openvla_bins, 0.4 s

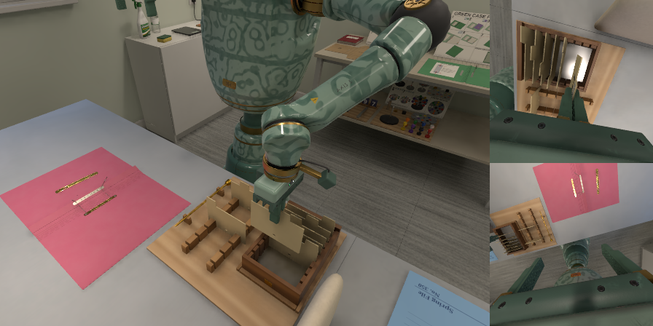R -248 -354 644, 0 79 62, -76 -40 51, 110. L 66 111 602, 0 79 62, -61 49 -63, 2. Base. Camera 1389, 0 -79 -62

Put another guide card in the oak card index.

128 128 128 128 128 128 255 147 144 135 128 128 128 1 128 128 128
